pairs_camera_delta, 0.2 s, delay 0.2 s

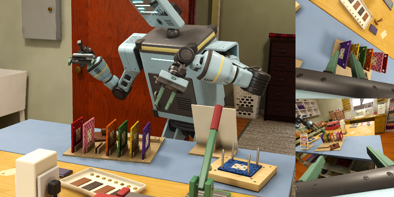R -359 -187 2277, 3 36 -93, -100 -3 -4, 110. L 53 25 1586, -42 88 -23, -91 -41 10, 30. Base. Camera 548, 2 -98 -20

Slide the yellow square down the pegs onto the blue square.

R: position x=+0 y=+0 z=+0 | L: position x=-40 y=+22 z=+79 rotation rx=-11.1 ry=+0.5 rz=-12.8 | base forward=+0 left=+0 turn_left=+0.0
